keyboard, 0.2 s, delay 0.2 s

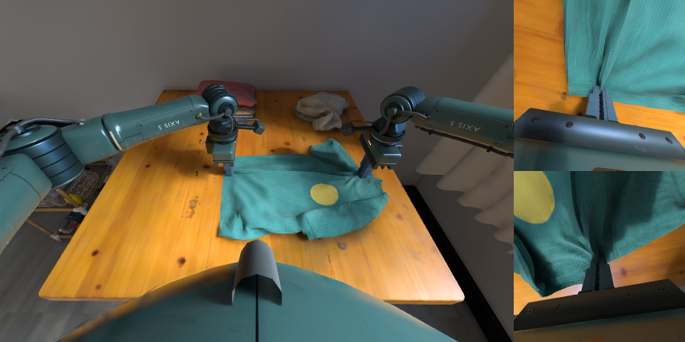R 294 440 392, -1 100 1, 1 -1 100, 4. L -77 440 399, 0 100 0, 0 0 -100, 3. Base. Head 0 48. Camera 1205, 0 74 67, 100 0 0

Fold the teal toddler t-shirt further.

R> a1 r7 w1 i1 L> r7 w1 i1
